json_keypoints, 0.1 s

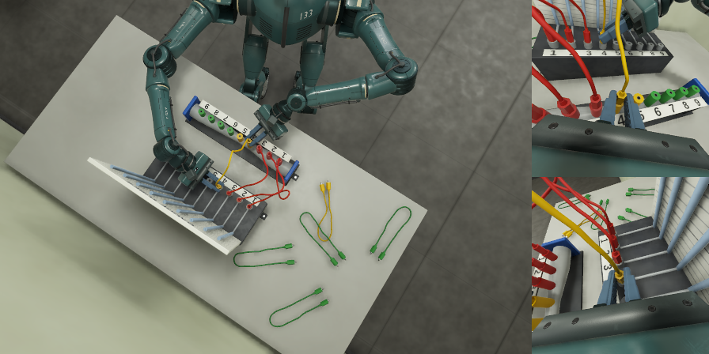R 684 -150 119, 37 70 -62, 88 -47 0, 13. L 516 -64 118, 57 -63 -53, -74 -67 0, 15. Base. Camera 773 24 1187, -13 -2 -99, -13 99 0
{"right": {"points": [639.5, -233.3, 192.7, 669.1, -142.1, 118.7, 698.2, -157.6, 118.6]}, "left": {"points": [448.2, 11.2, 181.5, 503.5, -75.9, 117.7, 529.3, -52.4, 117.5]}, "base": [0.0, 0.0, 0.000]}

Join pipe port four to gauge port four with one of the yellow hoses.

{"right": {"points": [638.8, -233.7, 194.5, 674.7, -145.2, 121.1, 692.3, -154.6, 121.1]}, "left": {"points": [447.6, 11.6, 182.5, 508.8, -70.8, 119.5, 523.6, -57.3, 119.5]}, "base": [0.1, 0.0, 0.000]}
